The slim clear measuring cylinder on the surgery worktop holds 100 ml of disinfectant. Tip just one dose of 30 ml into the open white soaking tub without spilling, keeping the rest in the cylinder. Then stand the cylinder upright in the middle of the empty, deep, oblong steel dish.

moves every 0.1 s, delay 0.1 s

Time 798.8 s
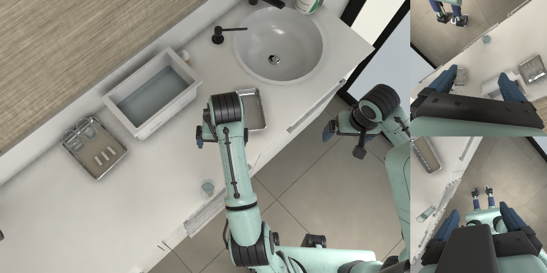C571 R595758340500600500600500495094e638729286 L511750333500600500400500505094e526725268

hold
L498504496500499499500
L496510490499496497500
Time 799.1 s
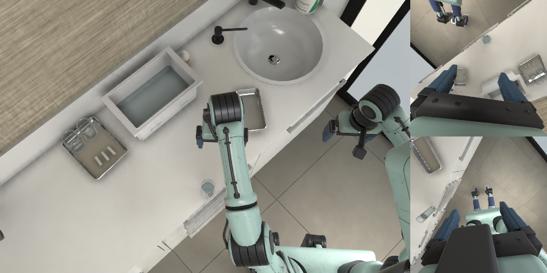C571 R595758340500600500600500496094e638729286 L511751333500600500400500504094e526725267

L490522479498490493500
L485534466496483488500
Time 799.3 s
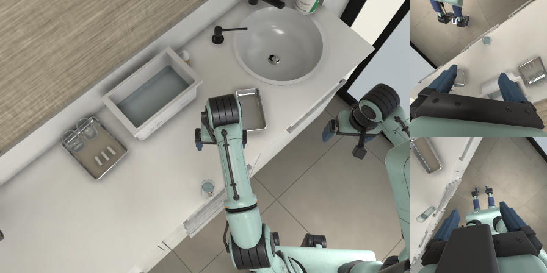C571 R595758340500600500600500496094e638729286 L510753330503600499400503501094e527725264

L482543459494476483500
L483545457493471479500
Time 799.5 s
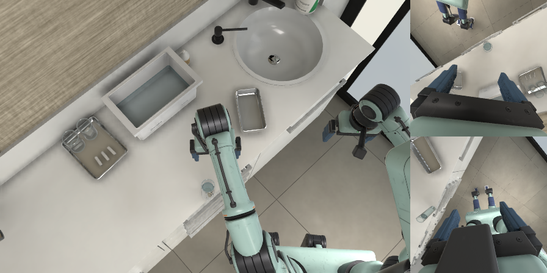C571 R595758340500600500600500496094e638729286 L507760323512599497401511488094e528724259

L485542461493468477500
L487538466493467476500
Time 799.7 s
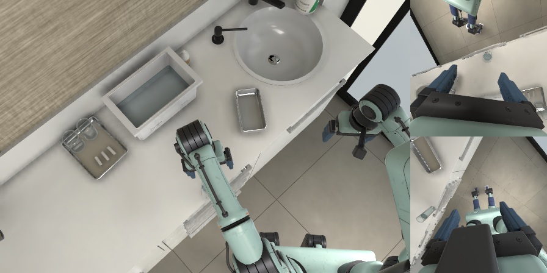C571 R595758340500600500600500496094e638729286 L505768316526597496408523470094e529723256

L490534472493467476500
L491530476492467477500
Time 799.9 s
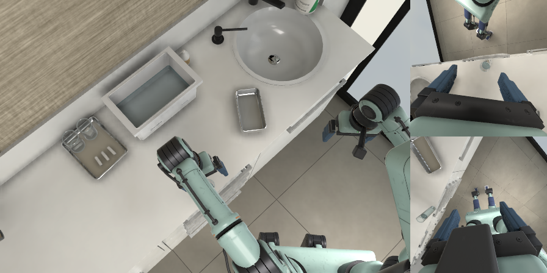C571 R595758340500600500600500496094e638729286 L503774311540592499419534452094e529723256

L493528479492467477500
L493526482492467477500
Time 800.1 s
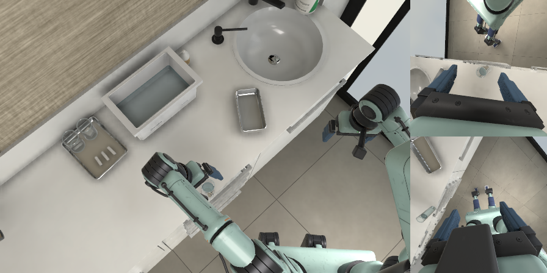C571 R595758340500600500600500496094e638729286 L501779308551586504435541436094e528724257

L494524485492467477500
L494522487492467477500
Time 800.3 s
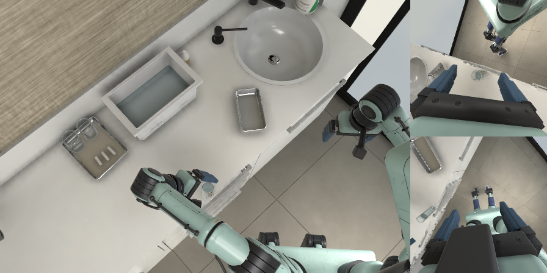C571 R595758340500600500600500496094e638729286 L500783305561578511455546423094e526724258

L495521489492467477500
L495520491493467476500
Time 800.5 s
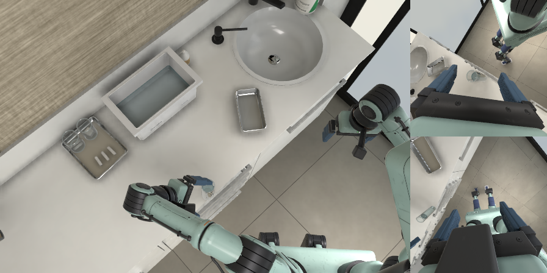C571 R595758340500600500600500496094e638729286 L500787303568570520478547414094e524725260

L495520493493468476500
L495519494493468477500
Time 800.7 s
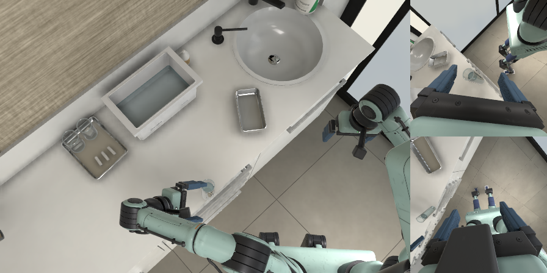C571 R595758340500600500600500496094e638729286 L499790301573561531501545411094e522726262

L495519496492468477500
L496518497492467477500
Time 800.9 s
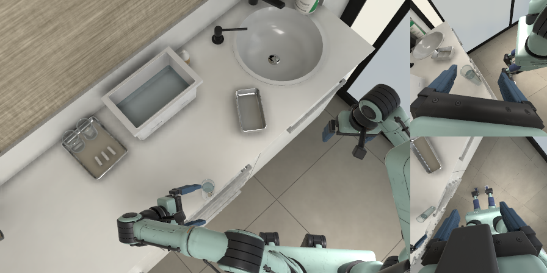C571 R595758340500600500600500496094e638729286 L498792301574555540518541410094e521727263

L496519499492467477500
L496518501492467477500
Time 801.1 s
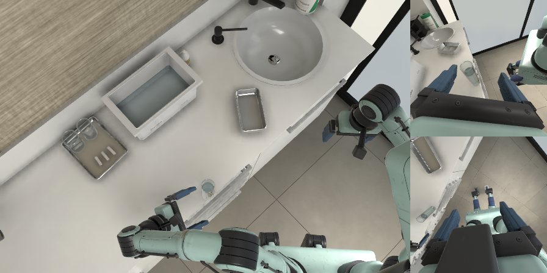C571 R595758340500600500600500496094e638729286 L497796300571545554545530416094e518728264

L497519504493468477500
L498518506493469477500
